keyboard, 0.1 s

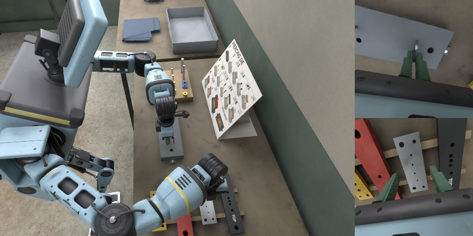R 98 865 386, 0 100 1, 99 0 11, 66. L -51 876 658, 1 100 0, 12 0 -99, 8. Base. Camera 1757, -1 75 67, 100 1 0

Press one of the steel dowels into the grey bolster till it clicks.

L> f4 x8
